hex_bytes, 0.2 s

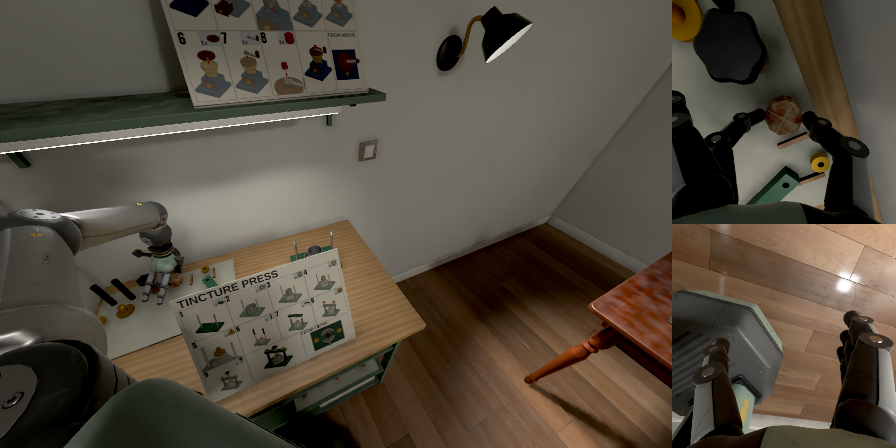R 336 1123 -194, 15 99 4, 69 -8 -72, 126, tips 0 -75 145, 23 74 147, 0 74 147, -23 74 147. L -600 687 499, -25 97 3, 9 0 100, 42, tips 0 31 145, 23 -103 129, 0 -29 146, -23 -103 129. Base. Head 20 41. Camera 1585, 0 65 76, 100 0 0

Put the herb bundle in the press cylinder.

800800800800800800000800800800800800800800800800800800800800800800800800800CC28007E27E980085783D8008447EA800850836800800800800800
